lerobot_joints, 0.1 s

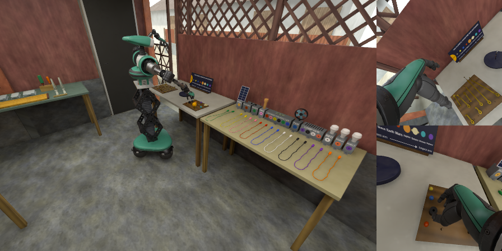R joints 71 70 -107 105 -141 20 -106, 455 -244 868, -1 34 -94, 100 3 0, 20, tips 15 22 124, 15 72 125, 6 43 74, -10 40 66, -21 39 59. L joints 17 97 30 107 98 -96 21, 363 406 1361, 0 0 -100, -100 0 0, 96, tips 15 12 123, 24 -105 124, 6 -106 125, -10 -40 66, -22 -39 60. Torso joints 360. Base. Camera -320 -1976 1659, 34 78 -53, 92 -40 -1
{"right_j1.pos": 70.7, "right_j2.pos": 70.2, "right_j3.pos": -106.9, "right_j4.pos": 105.4, "right_j5.pos": -141.2, "right_j6.pos": 20.0, "right_j7.pos": -106.1, "right_grip.pos": 21, "right_thumb_x.pos": 14.9, "right_thumb_y.pos": 22.4, "right_thumb_z.pos": 124.2, "right_index_x.pos": 15.3, "right_index_y.pos": 71.7, "right_index_z.pos": 125.1, "right_middle_x.pos": 6.0, "right_middle_y.pos": 43.4, "right_middle_z.pos": 74.1, "right_ring_x.pos": -9.9, "right_ring_y.pos": 40.2, "right_ring_z.pos": 66.0, "right_little_x.pos": -21.5, "right_little_y.pos": 39.5, "right_little_z.pos": 59.2, "left_j1.pos": 16.9, "left_j2.pos": 96.6, "left_j3.pos": 29.9, "left_j4.pos": 107.5, "left_j5.pos": 98.4, "left_j6.pos": -96.0, "left_j7.pos": 20.8, "left_grip.pos": 100, "left_thumb_x.pos": 15.1, "left_thumb_y.pos": 12.3, "left_thumb_z.pos": 123.0, "left_index_x.pos": 23.9, "left_index_y.pos": -105.4, "left_index_z.pos": 124.4, "left_middle_x.pos": 6.0, "left_middle_y.pos": -106.2, "left_middle_z.pos": 125.3, "left_ring_x.pos": -10.0, "left_ring_y.pos": -39.8, "left_ring_z.pos": 66.1, "left_little_x.pos": -21.6, "left_little_y.pos": -39.2, "left_little_z.pos": 60.0, "t1.pos": 360.3, "forward.pos": 0.0, "left.pos": 0.0, "turn_left.pos": 0.0}

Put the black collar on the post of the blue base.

{"right_j1.pos": 69.5, "right_j2.pos": 69.6, "right_j3.pos": -106.4, "right_j4.pos": 104.6, "right_j5.pos": -142.7, "right_j6.pos": 19.6, "right_j7.pos": -105.0, "right_grip.pos": 21, "right_thumb_x.pos": 14.9, "right_thumb_y.pos": 22.1, "right_thumb_z.pos": 124.3, "right_index_x.pos": 15.1, "right_index_y.pos": 71.9, "right_index_z.pos": 125.1, "right_middle_x.pos": 6.3, "right_middle_y.pos": 43.4, "right_middle_z.pos": 74.7, "right_ring_x.pos": -9.9, "right_ring_y.pos": 40.2, "right_ring_z.pos": 66.0, "right_little_x.pos": -21.3, "right_little_y.pos": 39.5, "right_little_z.pos": 59.3, "left_j1.pos": 16.9, "left_j2.pos": 96.6, "left_j3.pos": 29.9, "left_j4.pos": 107.5, "left_j5.pos": 98.4, "left_j6.pos": -96.0, "left_j7.pos": 20.8, "left_grip.pos": 100, "left_thumb_x.pos": 15.0, "left_thumb_y.pos": 12.0, "left_thumb_z.pos": 123.1, "left_index_x.pos": 23.1, "left_index_y.pos": -105.7, "left_index_z.pos": 124.2, "left_middle_x.pos": 6.0, "left_middle_y.pos": -106.2, "left_middle_z.pos": 125.3, "left_ring_x.pos": -10.0, "left_ring_y.pos": -39.9, "left_ring_z.pos": 66.0, "left_little_x.pos": -21.0, "left_little_y.pos": -39.2, "left_little_z.pos": 60.8, "t1.pos": 360.3, "forward.pos": 0.1, "left.pos": 0.1, "turn_left.pos": 0.0}
